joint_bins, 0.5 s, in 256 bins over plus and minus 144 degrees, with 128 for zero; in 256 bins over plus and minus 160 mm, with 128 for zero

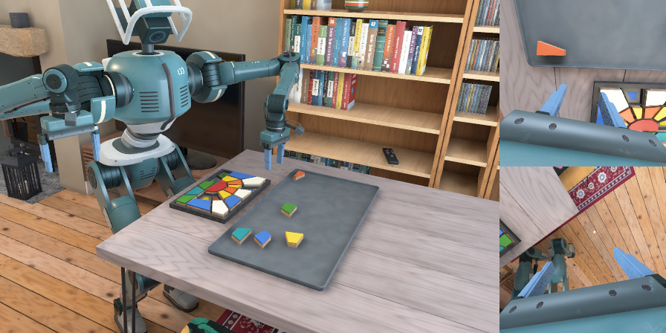R joints 124 96 -100 136 -74 109 -137, 260 -362 207, 0 0 -100, 0 -100 0, 110. L joints 108 66 -120 125 -92 75 67, 360 270 69, 0 0 -100, 15 -99 0, 60. Torso joints 261. Base. Camera 1280 -700 621, -67 63 -39, 67 74 2

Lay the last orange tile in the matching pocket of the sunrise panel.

128 128 128 128 128 128 128 255 128 132 126 117 129 127 110 139 128 128 128 128
